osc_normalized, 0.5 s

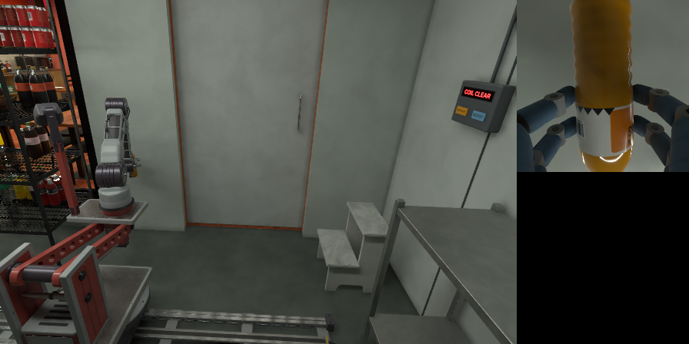R 841 154 641, 91 33 -25, -34 94 0, 51, tips 19 -33 146, 18 35 146, -18 36 146, -18 -31 146. Base. Camera -1012 -782 1398, 92 1 -39, 3 -100 3

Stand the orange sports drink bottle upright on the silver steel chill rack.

[0.058, -0.743, 0.346, 0.000, 0.000, 0.000, 0.42, 0.000, 0.000, 0.000, 0.000, 0.000, 0.000, 0.000, 0.000, 0.000, 0.000, 0.000, 0.000, 0.000, 0.000, 0.000]
